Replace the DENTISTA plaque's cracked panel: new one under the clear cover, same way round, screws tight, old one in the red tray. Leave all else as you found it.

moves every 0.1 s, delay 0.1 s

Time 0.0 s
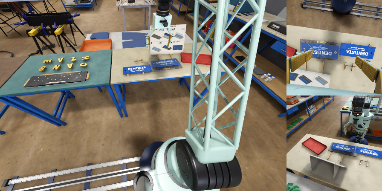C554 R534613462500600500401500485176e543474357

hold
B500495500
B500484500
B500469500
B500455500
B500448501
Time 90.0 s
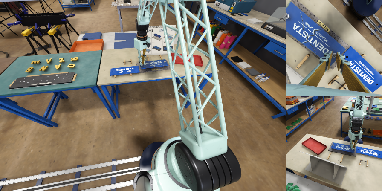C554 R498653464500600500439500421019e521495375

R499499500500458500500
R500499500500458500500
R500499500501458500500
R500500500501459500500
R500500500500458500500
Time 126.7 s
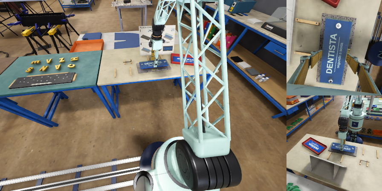C554 R529655470500600500518500402109e538496378

hold
R500500500
hold
hold
hold
hold
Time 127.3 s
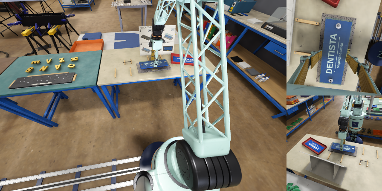C554 R529655470500600500518500402109e538496378

hold
R499500499
R499501499
R500501500
R502501501
R501501502
R500500502
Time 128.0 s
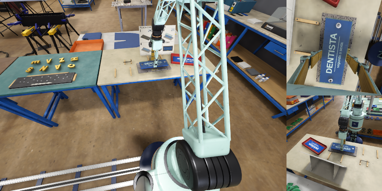C554 R529655470500600500518500402109e538496379

R500501500
R501500498501500500500
R502500499
R502499502
R501499502
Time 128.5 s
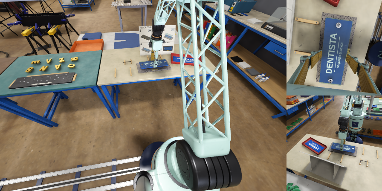C554 R529655470499600501519501402109e538496378

R499499501
R501499499
R502499499
R502499500
R501499502
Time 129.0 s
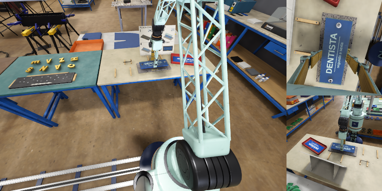C554 R529655470499600501519501402109e538496378

R501500502
R501502500
hold
hold
hold
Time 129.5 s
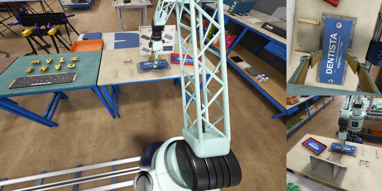C554 R529656470500600501519501402109e538496379

R501499500
R500498500
R500497500
hold
R500497500
hold
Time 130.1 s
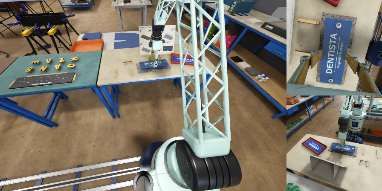C554 R529655470500600500519500402109e538496378

hold
R500498500
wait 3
R500499500
R500500500
hold
R500501500
R500501500
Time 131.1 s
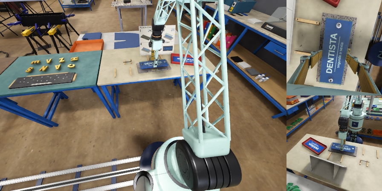C554 R529655470500600500519500402109e538496378

R500502500
hold
R500502500
hold
hold
